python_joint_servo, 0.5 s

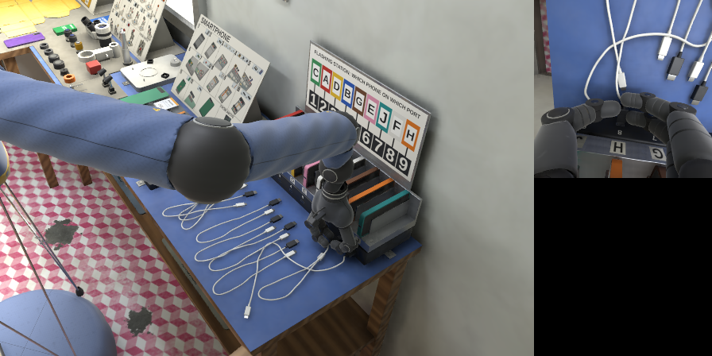R joints 95 62 -119 86 -63 2 19, 760 -615 22, 5 -1 -100, -10 100 -2, 3, tips 0 -15 158, 15 6 158, -15 16 160. Torso joints 717. Base. Camera 107 -1206 1001, 45 60 -66, 81 -59 1
arm.servo_j([1.659, 1.078, -2.083, 1.496, -1.101, 0.033, 0.327])
arm.gripper.move(0.003)
arm.move_thumb(0.000, -0.015, 0.158)
arm.move_index(0.015, 0.006, 0.158)
arm.move_middle(-0.015, 0.016, 0.160)
torso.move(0.717)
base.move(0.000, 0.000, 0.000)

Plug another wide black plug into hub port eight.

arm.servo_j([1.654, 1.062, -2.079, 1.471, -1.102, 0.043, 0.321])
arm.gripper.move(0.000)
arm.move_thumb(0.000, 0.000, 0.149)
arm.move_index(0.015, -0.004, 0.153)
arm.move_middle(-0.015, 0.001, 0.153)
